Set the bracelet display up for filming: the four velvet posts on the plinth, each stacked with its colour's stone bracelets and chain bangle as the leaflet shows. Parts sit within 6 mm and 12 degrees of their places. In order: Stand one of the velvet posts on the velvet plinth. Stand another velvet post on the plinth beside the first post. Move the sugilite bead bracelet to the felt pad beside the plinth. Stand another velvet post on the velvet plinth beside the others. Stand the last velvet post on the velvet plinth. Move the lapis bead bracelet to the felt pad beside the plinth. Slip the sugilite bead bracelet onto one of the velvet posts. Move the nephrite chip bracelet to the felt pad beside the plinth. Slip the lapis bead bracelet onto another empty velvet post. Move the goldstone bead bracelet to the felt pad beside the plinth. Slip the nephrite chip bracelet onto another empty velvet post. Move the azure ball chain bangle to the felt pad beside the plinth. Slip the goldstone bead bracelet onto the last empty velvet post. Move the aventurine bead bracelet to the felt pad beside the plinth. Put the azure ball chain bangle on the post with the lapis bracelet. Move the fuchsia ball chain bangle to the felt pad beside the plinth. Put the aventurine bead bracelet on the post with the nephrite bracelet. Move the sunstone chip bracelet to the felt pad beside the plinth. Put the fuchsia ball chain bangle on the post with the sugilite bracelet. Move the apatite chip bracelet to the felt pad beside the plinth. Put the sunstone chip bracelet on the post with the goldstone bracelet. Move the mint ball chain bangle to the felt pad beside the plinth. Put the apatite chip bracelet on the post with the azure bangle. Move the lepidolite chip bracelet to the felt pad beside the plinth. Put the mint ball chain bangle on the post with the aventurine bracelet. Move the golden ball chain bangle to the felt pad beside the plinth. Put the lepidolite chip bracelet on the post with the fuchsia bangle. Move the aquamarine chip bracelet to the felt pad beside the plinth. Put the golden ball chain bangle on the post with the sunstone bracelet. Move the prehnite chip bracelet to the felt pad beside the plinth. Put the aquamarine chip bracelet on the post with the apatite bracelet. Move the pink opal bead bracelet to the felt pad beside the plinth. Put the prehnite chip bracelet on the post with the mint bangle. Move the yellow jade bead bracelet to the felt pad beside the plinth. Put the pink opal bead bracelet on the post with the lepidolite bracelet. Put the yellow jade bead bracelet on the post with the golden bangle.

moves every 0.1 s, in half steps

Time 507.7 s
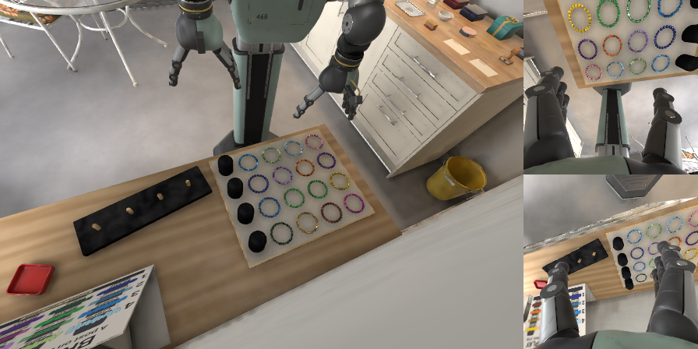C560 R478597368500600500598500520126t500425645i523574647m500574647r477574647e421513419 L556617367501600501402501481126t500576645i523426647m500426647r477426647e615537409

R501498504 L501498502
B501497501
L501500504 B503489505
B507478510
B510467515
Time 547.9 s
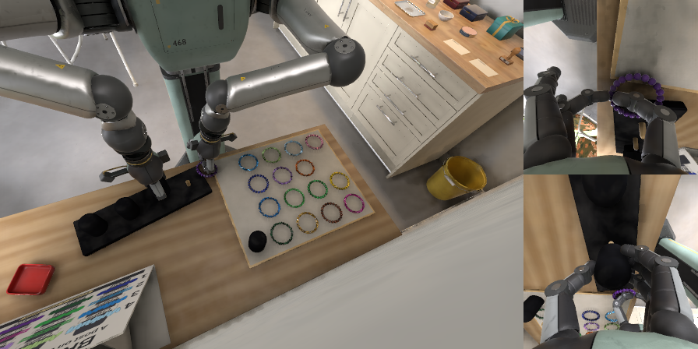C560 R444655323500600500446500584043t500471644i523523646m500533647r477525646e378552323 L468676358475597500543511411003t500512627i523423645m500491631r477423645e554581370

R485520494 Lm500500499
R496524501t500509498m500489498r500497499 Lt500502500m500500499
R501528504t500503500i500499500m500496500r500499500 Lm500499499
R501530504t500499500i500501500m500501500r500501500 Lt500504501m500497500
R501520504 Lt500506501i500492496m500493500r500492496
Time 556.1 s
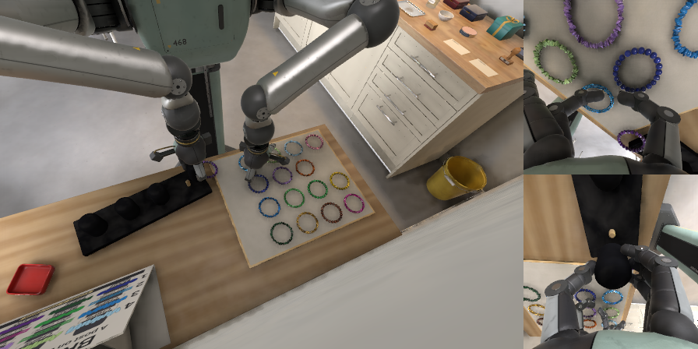C560 R468654339499600500447500585043t500471644i523523646m500533647r477525646e407548318 L513670351504599512463513408017t500518629i523398629m500484630r477397629e563560377

R483500493
R466502486
R463508485
R470516487
R483522493500498500500
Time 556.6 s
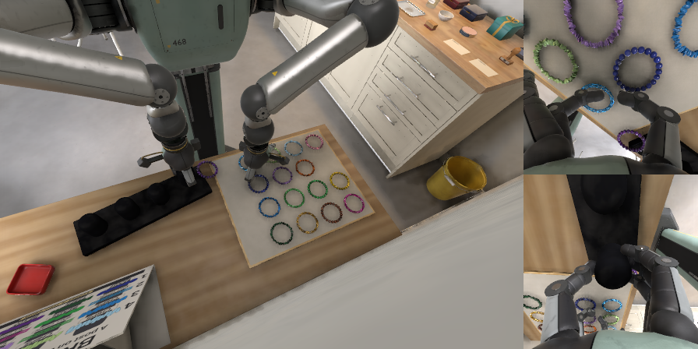C560 R461657335500600500447500585043t500471644i523523646m500533647r477525646e399550318 L513670351504599512463513408017t500518629i523398629m500484630r477397629e563560377

R496522499t500508498i500498499m500489498r500497499
R501526502t500503500i500499500m500496500r500499500
R501530504t500499500i500501500m500501500r500501500e513516494
R499522504
R499508504i500501500m500501500r500501500
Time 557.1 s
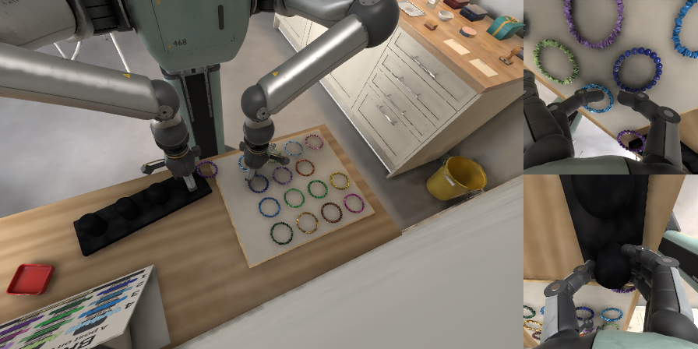C560 R461664335500600500446500584047t500469645i523524646m500534647r477526646e400554317 L513670351504599512463513408017t500518629i523398629m500484630r477397629e563561377

Rt500500499i500501500r500501500
hold
R501500502 L501500502
Rt500501500m500499500
Ri500501500r500501500
Rt500494502i500507502m500505501r500511502
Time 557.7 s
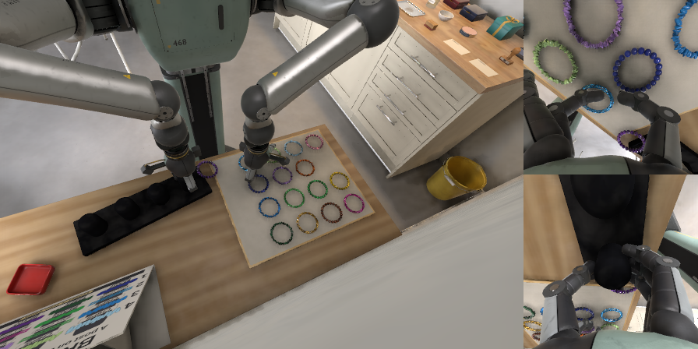C560 R461664335500600500446500584047t500469644i523525646m500534647r477526646e401555317 L513670351504599512463513408017t500518629i523398629m500484630r477397629e563561377

Rt500479505i500523505m500517503r500537502
Rt500465503i500536503m500531501r500554496
Rt500463499i500536499m500531498r500558484
Ri500528496m500523497r500535486
Rt500485496r500518489
